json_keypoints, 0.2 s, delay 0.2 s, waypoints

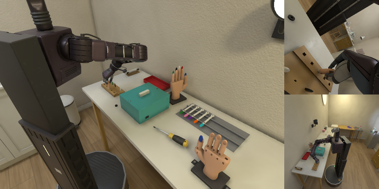R 394 25 73, 15 31 -94, -91 42 0, 6, tips 13 24 104, 14 47 105, 5 37 61, -8 34 53, -18 33 48. Base. Camera -392 -681 644, 73 40 -56, 46 -89 -4
{"arm": {"points": [377.0, -12.3, 185.6, 406.2, 19.6, 72.9, 382.7, 30.5, 72.9], "thumb": [12.7, 23.6, 104.2], "index": [13.5, 47.3, 104.8], "middle": [5.0, 37.0, 60.5], "ring": [-7.9, 34.2, 53.4], "little": [-18.0, 33.0, 48.3]}, "base": [0.0, 0.0, 0.000]}

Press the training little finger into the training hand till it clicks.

{"arm": {"points": [355.9, -54.7, 234.3, 387.8, -26.5, 121.7, 371.3, -15.1, 121.7], "thumb": [13.7, 32.4, 102.3], "index": [14.4, 41.0, 102.4], "middle": [5.0, 37.0, 57.3], "ring": [-8.9, 34.2, 50.7], "little": [-17.0, 33.5, 46.4]}, "base": [0.0, 0.5, 0.000]}
